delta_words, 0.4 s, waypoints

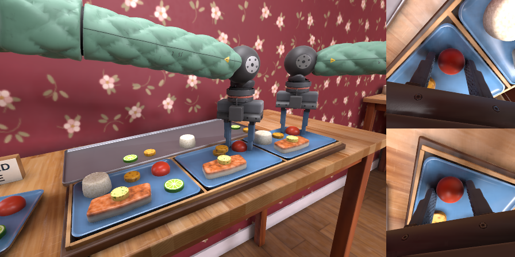R 314 218 626, 0 100 0, 88 0 -48, 49. L 116 217 519, 0 100 0, 89 0 -45, 49. Camera 1115, -1 31 95, 100 5 0

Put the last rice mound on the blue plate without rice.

R left 2 up 16 L left 1 up 17
